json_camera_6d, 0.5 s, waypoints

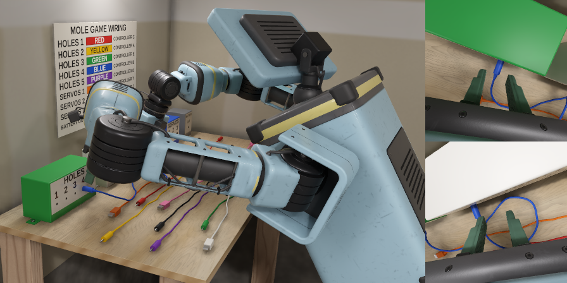R -212 29 1298, -38 89 23, 45 -5 89, 34. L -292 83 1108, -35 88 33, 21 -27 94, 34. Base. Camera 506, 6 -95 -30
{"right": {"position": [-0.212, 0.029, 1.298], "rotation": [-0.811, -0.444, 0.382, 0.446, -0.045, 0.894], "gripper": 0.034}, "left": {"position": [-0.292, 0.083, 1.108], "rotation": [-0.915, -0.393, 0.089, 0.207, -0.267, 0.941], "gripper": 0.034}, "base": [0.000, 0.000, 0.000]}

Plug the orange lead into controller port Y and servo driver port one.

{"right": {"position": [-0.147, 0.000, 1.426], "rotation": [-0.455, -0.535, 0.712, 0.844, -0.005, 0.536], "gripper": 0.034}, "left": {"position": [-0.280, 0.091, 1.104], "rotation": [-0.869, -0.276, -0.411, -0.337, -0.278, 0.899], "gripper": 0.034}, "base": [0.000, 0.000, 0.000]}
